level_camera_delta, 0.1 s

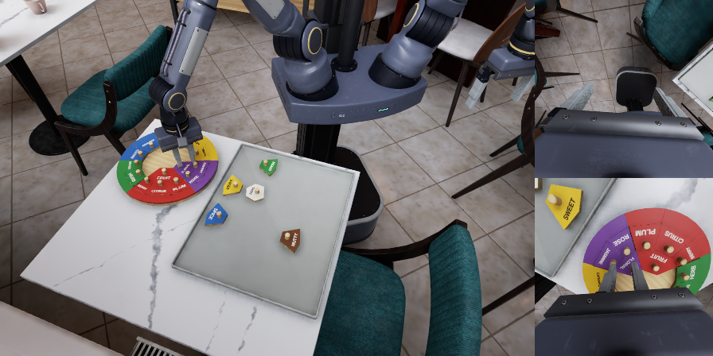R -230 719 664, 0 100 0, -89 0 -45, 26. L 526 507 659, 0 100 0, -98 0 -22, 110. Base. Camera 1532, 0 77 64, 100 0 0

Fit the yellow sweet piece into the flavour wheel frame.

R544499483500500500506 L500500500 B500500500
